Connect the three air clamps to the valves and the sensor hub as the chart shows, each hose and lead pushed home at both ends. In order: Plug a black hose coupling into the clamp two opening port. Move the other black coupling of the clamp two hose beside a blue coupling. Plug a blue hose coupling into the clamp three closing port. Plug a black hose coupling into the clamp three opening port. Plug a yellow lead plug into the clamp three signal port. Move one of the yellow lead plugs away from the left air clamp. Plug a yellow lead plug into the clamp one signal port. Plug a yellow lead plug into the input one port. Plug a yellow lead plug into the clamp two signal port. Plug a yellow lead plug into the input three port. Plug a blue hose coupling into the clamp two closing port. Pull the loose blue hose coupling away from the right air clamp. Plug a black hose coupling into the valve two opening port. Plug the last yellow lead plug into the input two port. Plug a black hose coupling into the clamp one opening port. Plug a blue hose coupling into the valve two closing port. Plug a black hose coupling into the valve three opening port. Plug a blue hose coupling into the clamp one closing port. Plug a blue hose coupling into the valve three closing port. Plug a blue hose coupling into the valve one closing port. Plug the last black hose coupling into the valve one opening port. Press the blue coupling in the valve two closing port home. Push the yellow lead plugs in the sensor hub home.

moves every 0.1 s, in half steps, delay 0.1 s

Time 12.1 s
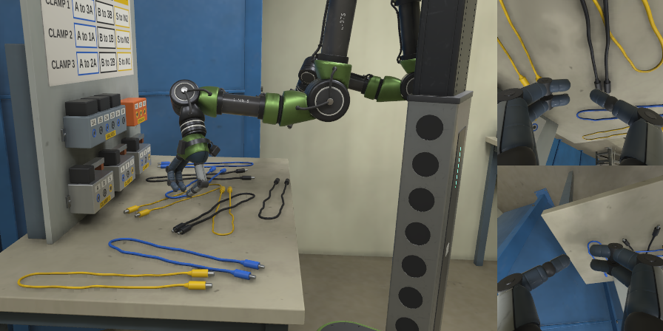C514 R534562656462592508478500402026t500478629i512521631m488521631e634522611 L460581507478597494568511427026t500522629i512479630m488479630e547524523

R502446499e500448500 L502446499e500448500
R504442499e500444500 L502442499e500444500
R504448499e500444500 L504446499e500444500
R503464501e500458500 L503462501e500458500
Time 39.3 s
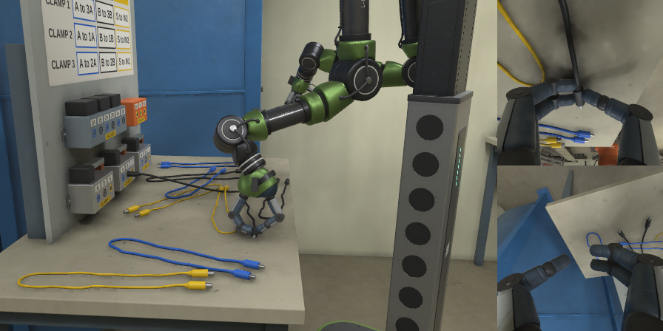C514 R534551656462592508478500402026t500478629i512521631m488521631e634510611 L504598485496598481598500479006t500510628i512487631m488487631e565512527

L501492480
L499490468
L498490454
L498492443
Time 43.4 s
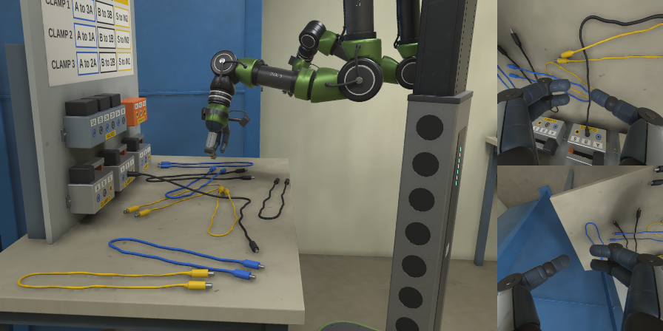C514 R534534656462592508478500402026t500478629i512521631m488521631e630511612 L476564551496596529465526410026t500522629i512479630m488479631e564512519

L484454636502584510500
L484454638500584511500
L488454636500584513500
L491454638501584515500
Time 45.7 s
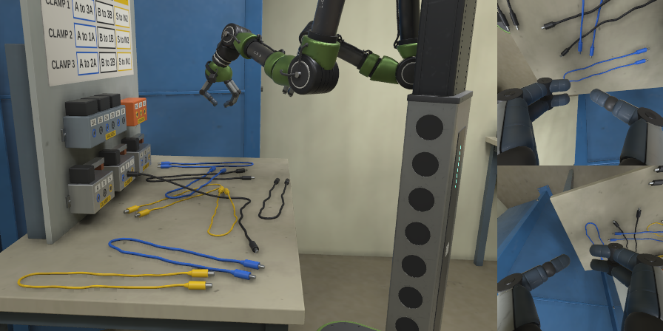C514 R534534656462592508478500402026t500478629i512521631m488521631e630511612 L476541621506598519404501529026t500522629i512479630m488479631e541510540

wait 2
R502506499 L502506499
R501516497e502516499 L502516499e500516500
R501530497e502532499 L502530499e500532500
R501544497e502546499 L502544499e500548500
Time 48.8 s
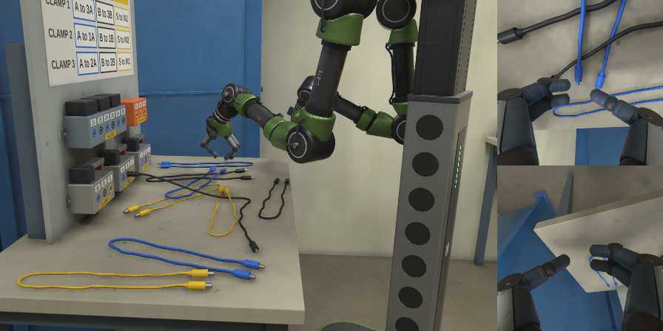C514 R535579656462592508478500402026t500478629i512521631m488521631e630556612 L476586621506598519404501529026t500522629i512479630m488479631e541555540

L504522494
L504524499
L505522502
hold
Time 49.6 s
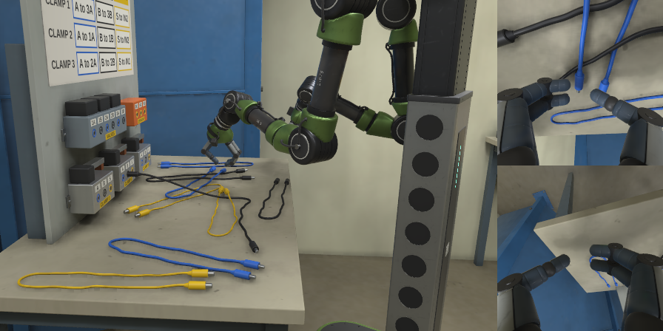C514 R534579656462592508478500402026t500478629i512521631m488521631e630556612 L476591621505598519404500528026t500522629i512479630m488479631e542556539

L504502505496498501500
L505508513494498502500
L508516523491496503500
L509522524488496502500
L509526520
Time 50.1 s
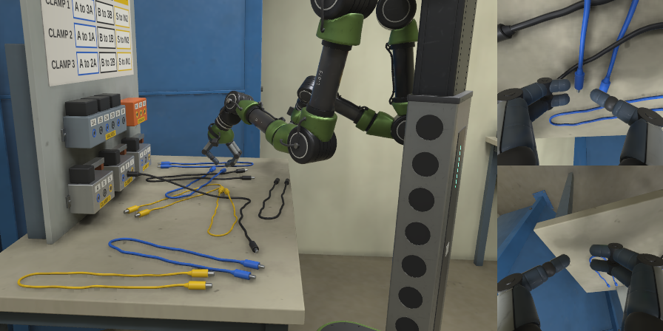C514 R534579656462592508478500402026t500478629i512521631m488521631e630556612 L477593623504599516404500527026t500522629i512479630m488479631e541555542

L506528511494498502500
L503524501
L500518494
L498510488
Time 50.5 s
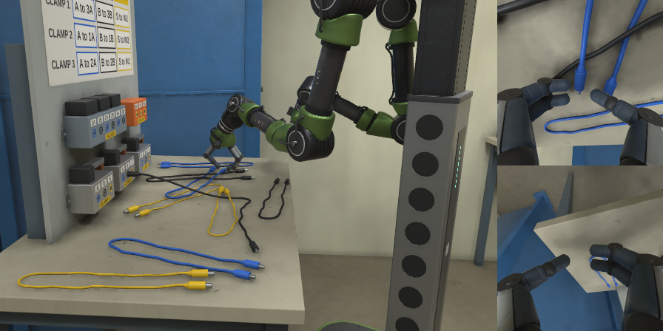C514 R534579656462592508478500402026t500478629i512521631m488521631e630556612 L478597625503599512403500526026t500522629i512479630m488479631e541555543

L496504482
L496502476
L495502474
L496502478i500500501
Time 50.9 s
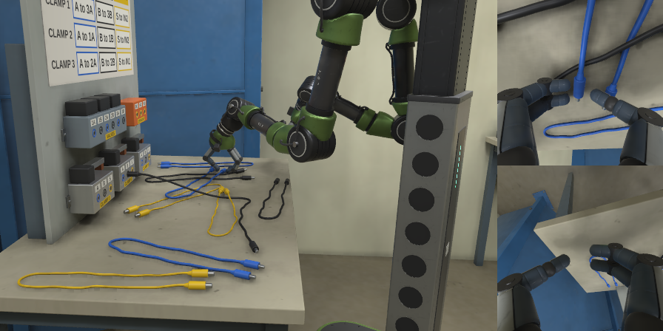C514 R535579656462592508478500402026t500478629i512521631m488521631e630556612 L477598622503599513403500526026t500522629i512479630m488479631e542555541

L496504484t500496500i500504501m500504500
L498504490t500495500m500505500
L500506494t500495500i500505500m500505500
Lt500495500i500505500m500505500
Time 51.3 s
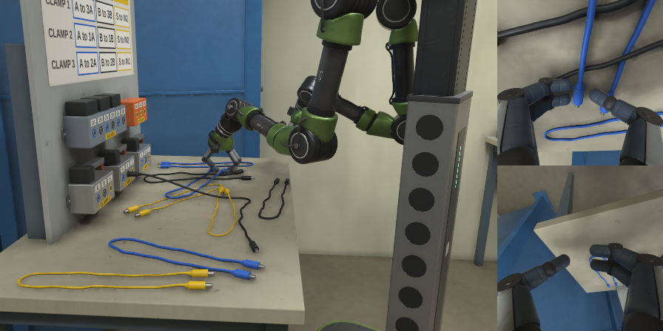C514 R535579656462592508478500402026t500478629i512521631m488521631e630556612 L477599620503599512403500526020t500519629i512482631m488482631e542556540

L499508498t500495500i500505500m500505500
Lt500495500i500505500m500505500
Lt500497500i500500501m500501500
Lt500495497i500503499m500504498
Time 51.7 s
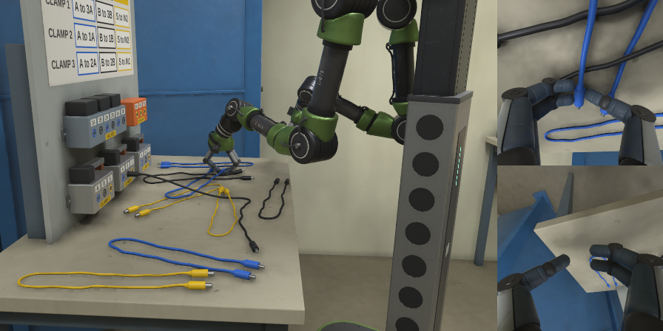C514 R535579656462592508478500402026t500478629i512521631m488521631e630556612 L477599620503599512403500526012t500514630i512485630m488486631e542555540

Lt500491494i500507497m500508496
Lt500488492i500510496m500511495
R499498498
Lm500510495
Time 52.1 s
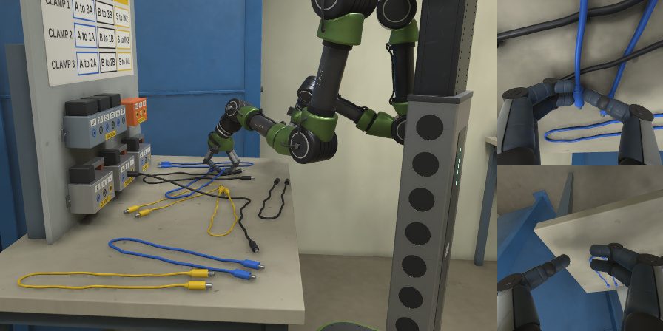C514 R535579656462592508478500402026t500478629i512521631m488521631e630556612 L476599620503599512403500526007t500511627i512486629m488487631e542556540

L501500497
L501494497
L501476497
L500456500
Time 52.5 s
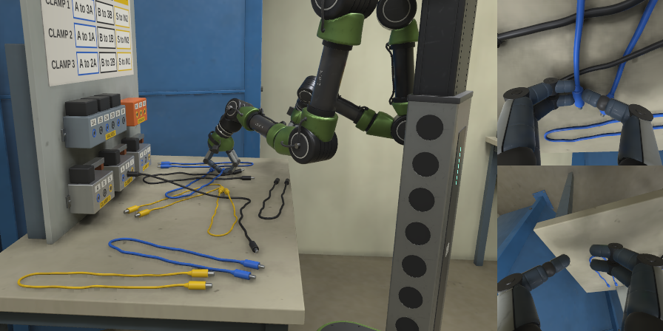C514 R534579656462592508478500402026t500478629i512521631m488521631e630556612 L476598620503599512403500526007t500510627i512486629m488487631e542556540

L499430498
L497412497500496500500t500494497i500506498m500508496
L490408489501488497500i500505498
L478416480500476494500i500506498
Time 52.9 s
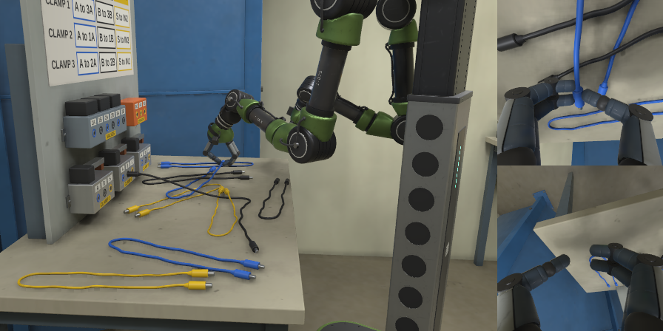C514 R534579656462592508478500402026t500478629i512521631m488521631e630556612 L476588620503599513403500525007t500511627i512487630m488487631e541555542

L461436468501460491500t500492496i500507497m500509496
L445456454500446489500t500491495i500508496m500510495
L433474444500432489500t500494497i500505497m500508496
L429484439500424489500
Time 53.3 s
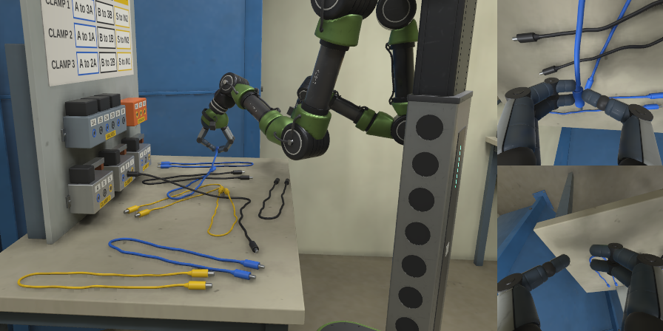C514 R534579656462592508478500402026t500478629i512521631m488521631e630556612 L470578615505599514400504502007t500510627i512487630m488487631e535553545

L426488438501420491500
L425490436502420493500t500493496i500506497
L425490436501420496500t500492495i500507496m500509495
L426492438499418498500t500491495i500508496m500510495
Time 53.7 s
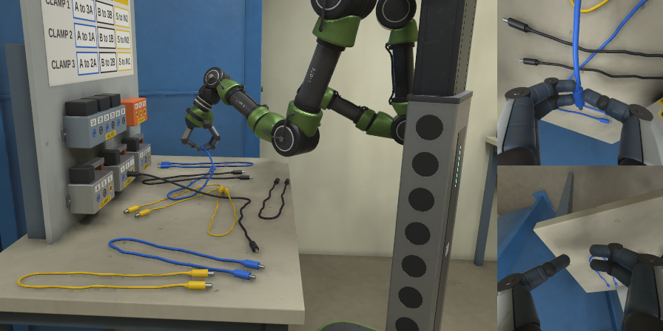C514 R534579656462592508478500402026t500478629i512521631m488521631e630556612 L457576605503598517409510459007t500511628i512487630m488487631e529551547

L426490438499418503500t500490494
L429492439498418505500
L431494440498420507500m500511495
L433496444497424510500
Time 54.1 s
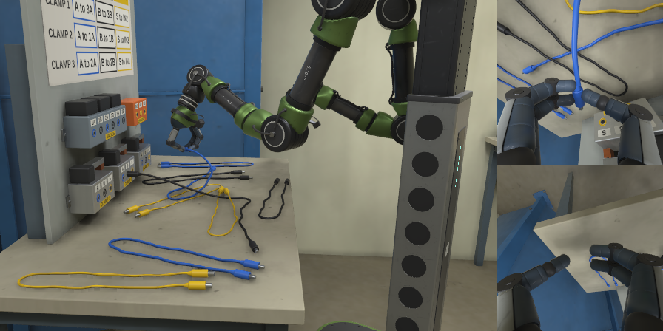C514 R534579656462592508478500402026t500478629i512521631m488521631e630556612 L445575595494598517437509423006t500510627i512487630m488487631e522548549

L437508449496432508500
L440518458496444506500
L449534472495460504500
L458542483496474501500t500494497i500506497m500509496
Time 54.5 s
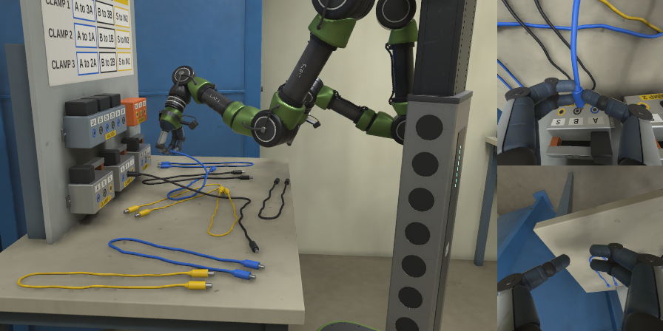C514 R534579656462592508478500402026t500478629i512521631m488521631e630556612 L434576587485598511470506405006t500510627i512487630m488487631e515545550

L468540493
L475532496497494499500m500509495
L485520499
L491512499
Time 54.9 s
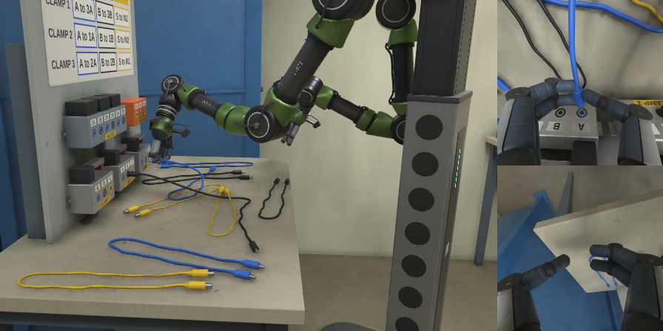C514 R534579656462592508478500402026t500478629i512521631m488521631e630556612 L428583585485598508478505403006t500510628i512487630m488487632e512543551

L496506499
hold
hold
L502498499
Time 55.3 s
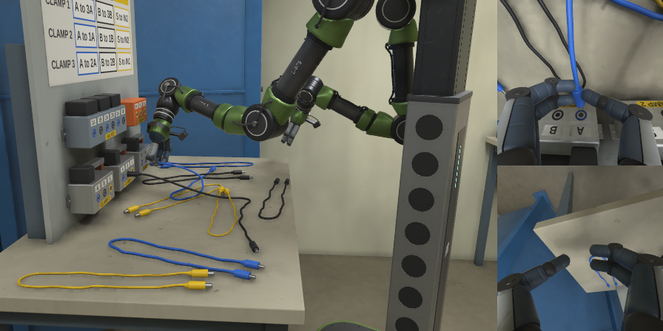C514 R534579656462592508478500402026t500478629i512521631m488521631e630556612 L427584585485599508478504403006t500510628i512487630m488487631e511542551

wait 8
L497496499503504501500
L493494498503508503500
L486494497501512504500
L484496497501512504500
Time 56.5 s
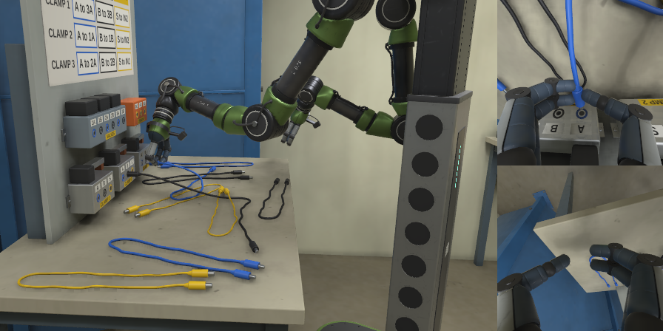C514 R534579656462592508478500402026t500478629i512521631m488521631e630556612 L426584585484598509474505403006t500510628i512487630m488487631e511543551

L482500498
L485502499
L485502501
L487500500
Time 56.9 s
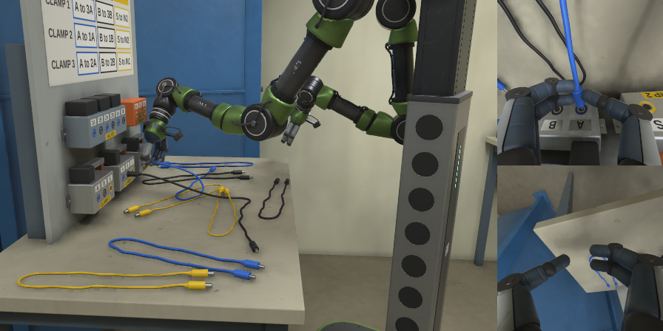C514 R534579656462592508478500402026t500478629i512521631m488521631e630556612 L423584585483598510471505404006t500510628i512487630m488487631e510542551

L489498500501500502500
L489496500t500492495i500508496m500510495
Lt500491495
Lt500491494i500509495m500511494
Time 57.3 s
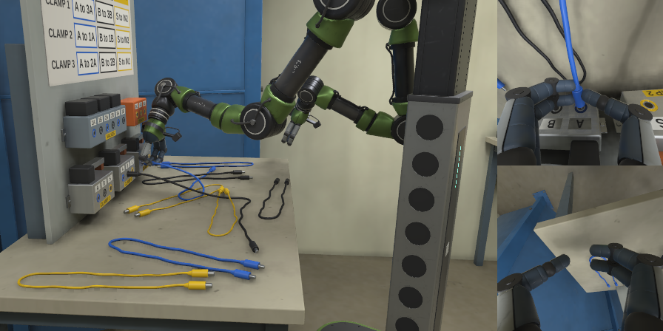C514 R535579656462592508478500402026t500478629i512521631m488521631e630556612 L422584585483598510471505404006t500510627i512487630m488487631e509541551

hold
hold
L491496499t500489493i500510494m500513493
L487496500t500487491i500512493m500515492
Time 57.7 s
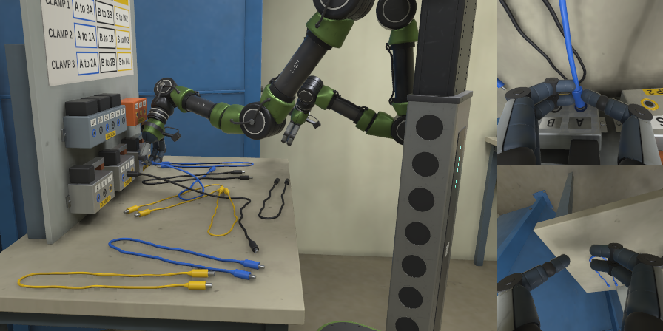C514 R534579656462592508478500402026t500478629i512521631m488521631e630556612 L422584585483598510471505404006t500509627i512487630m488487631e509541551

L480496499i500513493
L474496499
L472494500m500515491
L470494500
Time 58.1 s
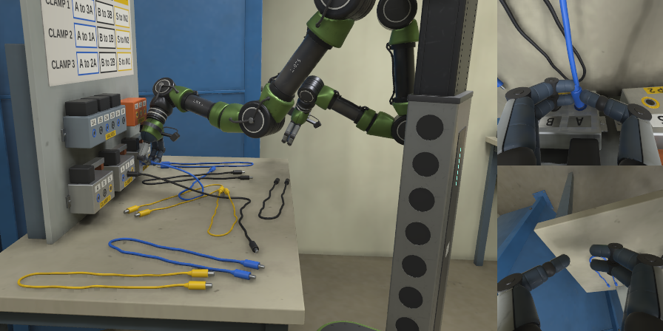C514 R535579656462592508478500402026t500478629i512521631m488521631e630556612 L420584585483598510471505404004t500508625i512487630m488486632e507540552

hold
hold
hold
hold
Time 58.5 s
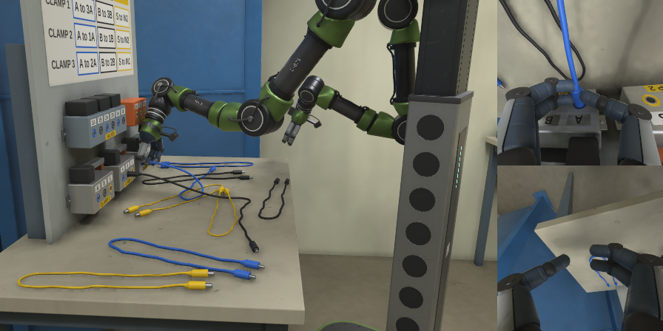C514 R535579656462592508478500402026t500478629i512521631m488521631e630556612 L420584585483598510470505405004t500508625i512487630m488486632e507540552

L485496499
L493496498
L499496498
L506496498
L506496498
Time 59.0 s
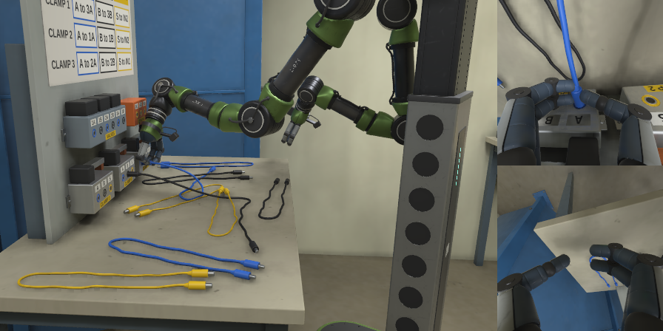C514 R534579656462592508478500402026t500478629i512521631m488521631e630556612 L421584585483598510471505405004t500508625i512487630m488486632e508541552

L506496498
hold
hold
Lt500489493i500512493
Lt500494496i500508495m500511493
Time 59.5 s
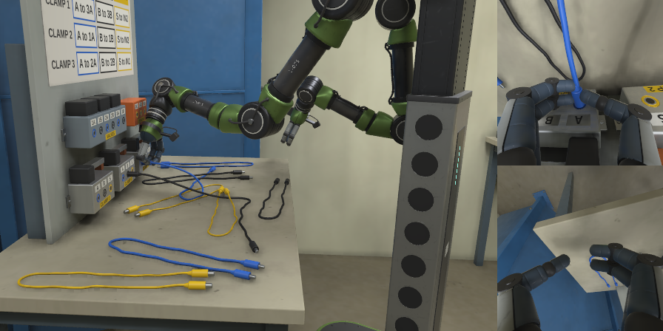C514 R534579656462592508478500402026t500478629i512521631m488521631e630556612 L421584585483598510471505404004t500508625i512487630m488486632e508541551

Lt500504502i500500499m500502497
Lt500511504i500495500m500496499
Lt500511504i500493501m500495499
Lt500511503i500494500m500494499
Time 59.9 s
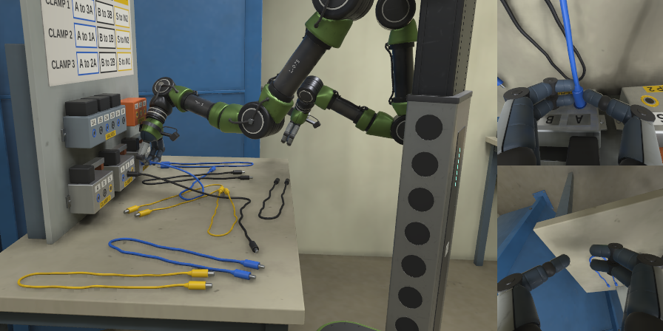C514 R534579656462592508478500402026t500478629i512521631m488521631e630556612 L421583585483598510471505404016t500517629i512483631m488484631e509541551

Lt500504501m500497500
Li500499500m500499500
Lt500499500i500501500
hold
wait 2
